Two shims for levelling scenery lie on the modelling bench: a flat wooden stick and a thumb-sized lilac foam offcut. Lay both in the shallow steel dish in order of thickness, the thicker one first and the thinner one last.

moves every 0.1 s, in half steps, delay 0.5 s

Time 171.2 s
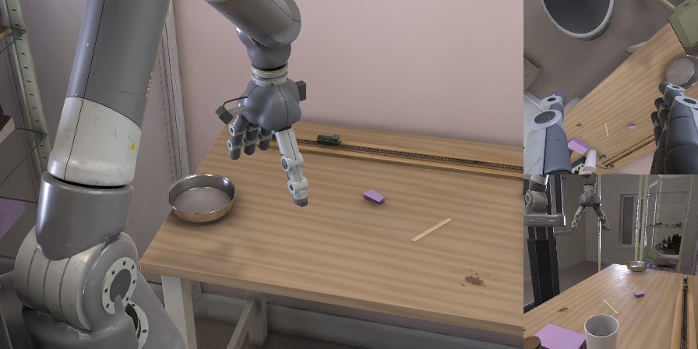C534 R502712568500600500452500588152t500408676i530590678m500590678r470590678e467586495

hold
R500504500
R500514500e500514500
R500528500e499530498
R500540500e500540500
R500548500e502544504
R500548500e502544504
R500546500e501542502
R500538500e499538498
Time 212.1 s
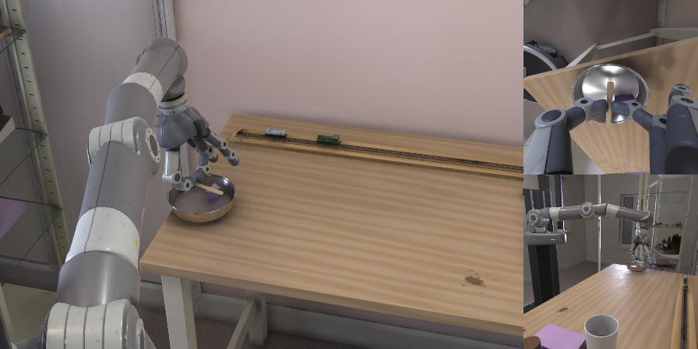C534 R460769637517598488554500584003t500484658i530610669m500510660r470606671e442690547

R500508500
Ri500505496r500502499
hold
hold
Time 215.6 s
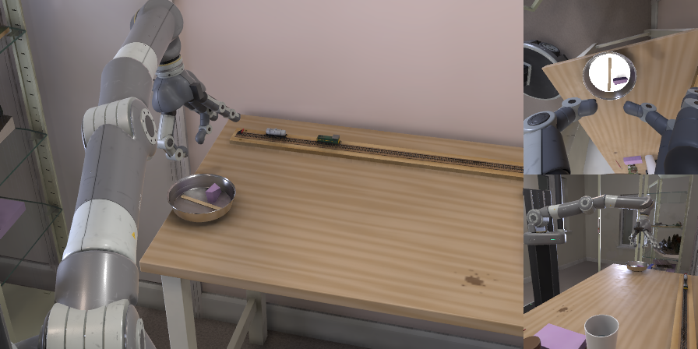C534 R460744638518598491553498585040t500467658i530623658m500531660r470625657e442679545

hold
hold
hold
hold
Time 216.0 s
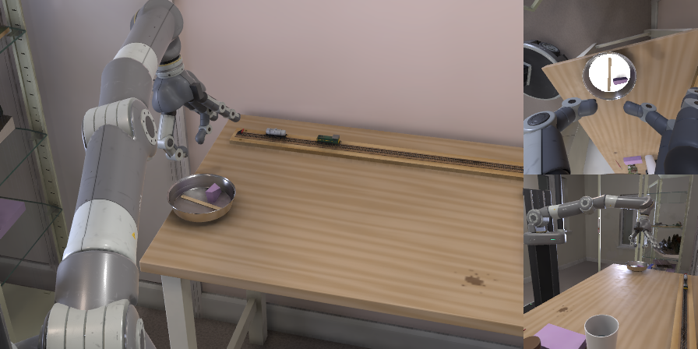C534 R460744638518598491553498585040t500467658i530623658m500531660r470625657e442679545

hold
hold
hold
hold
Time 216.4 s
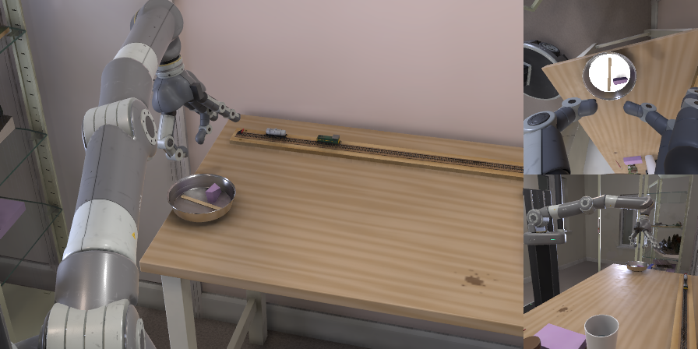C534 R460744638518598491553498585040t500467658i530623658m500531660r470625657e442679545

done
